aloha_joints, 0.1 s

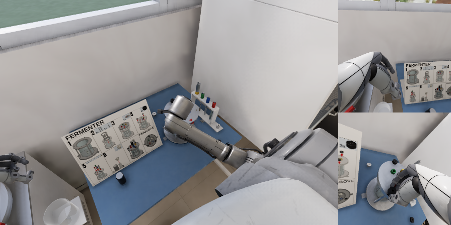R joints 5 30 -19 113 -3 -91 66, 538 -379 968, 0 1 -100, 75 -66 -1, 20, tips 16 32 134, 26 69 136, 7 67 135, -11 46 60. L joints 50 80 -85 134 4 -42 132, 538 203 1122, 12 -56 -82, -98 -21 0, 18, tips 16 -27 122, 18 -75 123, 7 -47 80, -11 -43 71. Torso joints 921. Base. Head -34 48. Camera 119 -43 1618, 55 -37 -74, -56 -83 0
[0.873, 1.395, -1.491, 2.341, 0.068, -0.725, 2.307, 0.17, 0.016, -0.027, 0.122, 0.018, -0.075, 0.123, 0.007, -0.047, 0.080, -0.011, -0.043, 0.071, 0.090, 0.519, -0.333, 1.980, -0.057, -1.595, 1.158, 0.19, 0.016, 0.032, 0.134, 0.026, 0.069, 0.136, 0.007, 0.067, 0.135, -0.011, 0.046, 0.060, 0.921, 0.000, 0.000, 0.000, -0.592, 0.838]

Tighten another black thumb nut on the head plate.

[0.873, 1.395, -1.490, 2.343, 0.067, -0.726, 2.308, 0.17, 0.016, -0.027, 0.122, 0.018, -0.075, 0.123, 0.007, -0.047, 0.080, -0.011, -0.044, 0.071, 0.158, 0.398, -0.317, 1.889, -0.215, -1.790, 1.340, 0.05, 0.015, 0.036, 0.133, 0.026, 0.068, 0.135, 0.007, 0.067, 0.134, -0.011, 0.047, 0.060, 0.921, 0.000, 0.000, 0.000, -0.591, 0.838]
